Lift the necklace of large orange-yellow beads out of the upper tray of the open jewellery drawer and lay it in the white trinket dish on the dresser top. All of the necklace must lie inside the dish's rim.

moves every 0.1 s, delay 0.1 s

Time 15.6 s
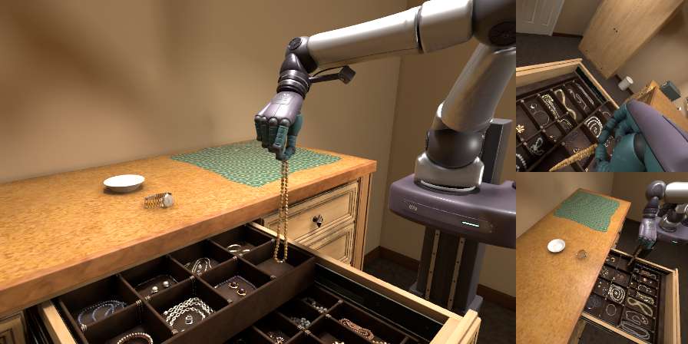C516 R513541411496600495453494412000t517535606i519551608m506545562r490543556l478542551e591479385

R486464512498510504500
R480461516498512505500
R474461520497514505500
R468462524497515506500
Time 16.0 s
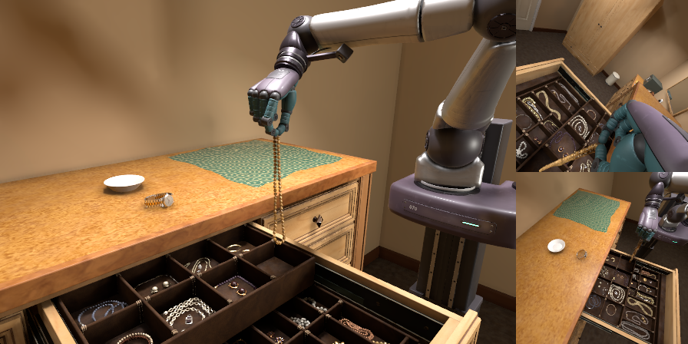C516 R507529415491599493443489418000t517535606i519551608m506545562r490543556l478542551e592477387

R462467528497515506500e477499511
R457473531497515506500
R453480534497516506500
R451486536497516506500
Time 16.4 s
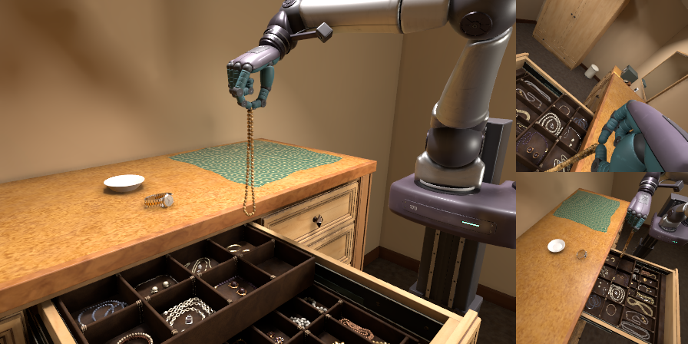C516 R493518424483598492430482430000t517535606i519551608m506545562r490543556l478542551e585476391

R450491537497516507500
R449494537497516507500
R448497537497516507500e462514515
R448499537497516507500e462517516
